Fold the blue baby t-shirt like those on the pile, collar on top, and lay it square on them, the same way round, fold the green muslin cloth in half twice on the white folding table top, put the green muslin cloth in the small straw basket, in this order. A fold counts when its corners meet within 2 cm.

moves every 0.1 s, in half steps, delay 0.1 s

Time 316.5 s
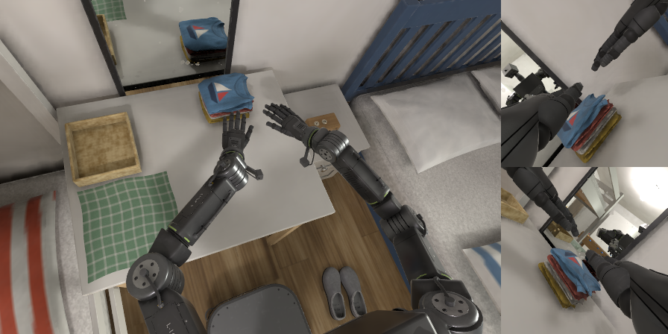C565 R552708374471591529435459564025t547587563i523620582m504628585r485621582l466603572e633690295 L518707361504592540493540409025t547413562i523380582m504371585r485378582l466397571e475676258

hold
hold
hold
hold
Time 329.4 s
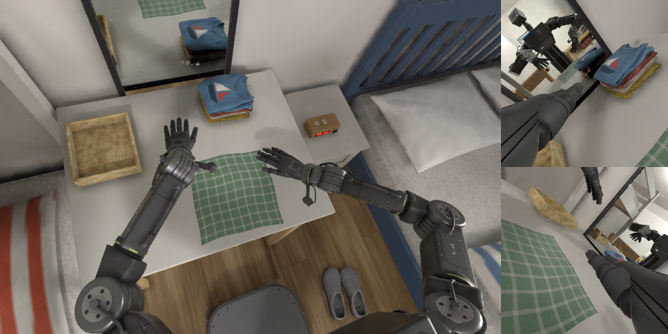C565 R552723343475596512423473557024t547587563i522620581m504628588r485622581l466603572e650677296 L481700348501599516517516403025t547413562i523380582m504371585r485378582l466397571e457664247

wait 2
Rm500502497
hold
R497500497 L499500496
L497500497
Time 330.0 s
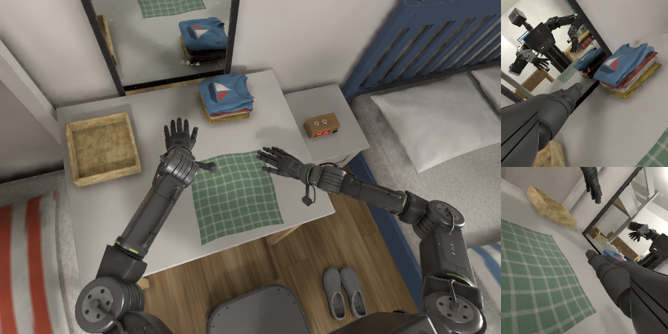C565 R552723343475596512423473558024t547587563i522620581m504627588r485622581l466603572e649678296 L481700348501599516517516403025t547413562i523380582m504371585r485378582l466397571e457665247

R497500497
hold
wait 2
Lt502501501i500501501m500500501
Lt516516510i499508508m500505506r500507507l500501502
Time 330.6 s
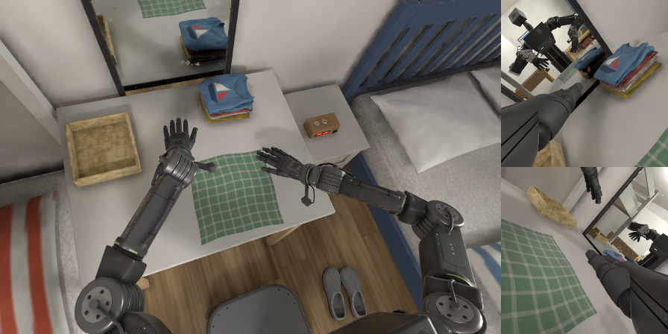C565 R551723343475596512423473558024t547587563i522620581m504627588r485622581l466603572e649678296 L480700348501599516517516403025t547413562i523380582m504371585r485378582l466397571e457665247

Lt518540525i499516514m501518514r501538519l502515511
Lt500564537i498523517m501529517r504575506l509551513
Lt464577534i498522515m501530514r506578469l515567488
Lt451562519m501522507r505550459l512552468
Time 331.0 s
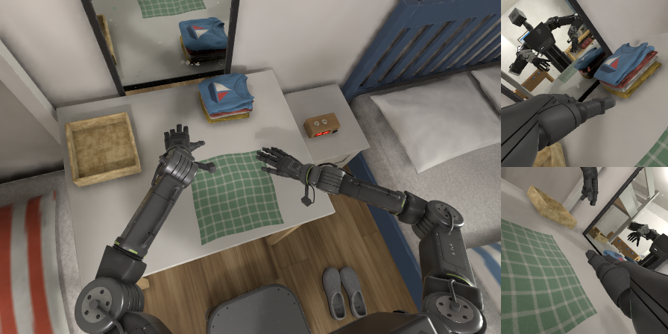C565 R551723343475596512423473558024t547587563i522620581m504627588r485622581l466603572e649678296 L480700348501599516517516403051t561459592i521398598m505393601r487435599l472430587e457665247

Lt464536505i499509504l510522469
Lt483518497i500504502m500505500l505503486
Lt491507498m500502500r500500495l502500495
Lr500500496l501500496
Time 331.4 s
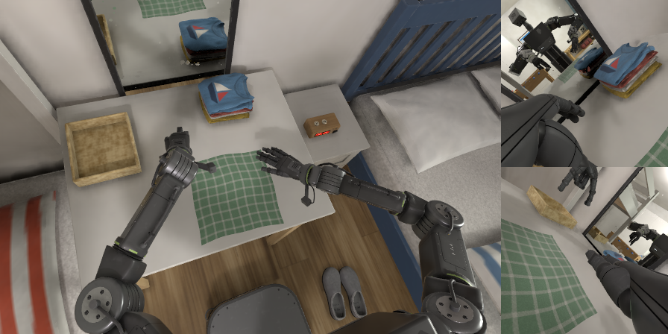C565 R551723343475596512423473558024t547587563i522620581m504627588r485622581l466603572e649678296 L480700348501599516517516403081t518508604i520410604m505410605r491467560l482468554e457665247

Rt504497501i500498503m500502498 Lr500500498l500500498
Rt517480512i499491510m500496504r501489510l500497503 Lr500500498l500500499
Rt516455528i499483516m501484512r503451520l502479514 Ll500500499
Rt495432538i498476518m501470516r506420498l511444510
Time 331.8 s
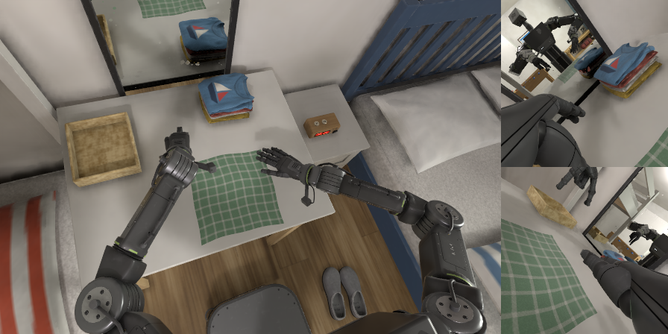C565 R551723343475596512423473558027t552583565i522618584m504627588r485620584l466603572e649678296 L480700348501599516517516403081t513510603i520411604m505410605r491467557l482468551e457665247

Rt456422531i498477514m501470512r506426465l515434482
Rt451441516r501459455l511452467
Rt467466502m500490501r500490475l507483468
Rt489486497r501499492
